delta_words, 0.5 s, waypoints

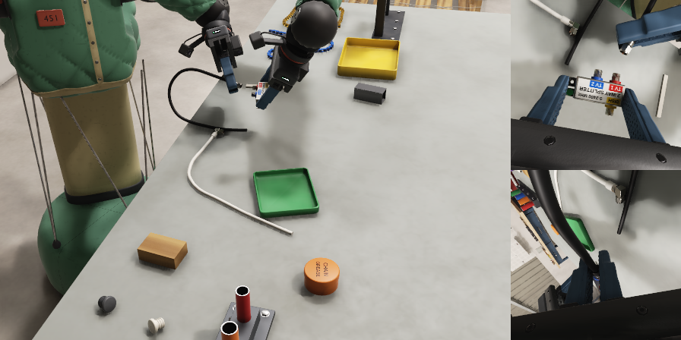R -68 603 1169, 24 53 -82, 8 83 56, 9. L 3 601 1133, -46 83 31, 14 -28 95, 62. Camera 700, -2 58 81, 100 3 0

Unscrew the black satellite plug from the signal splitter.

R right 0 close 9 L right 0 close 10
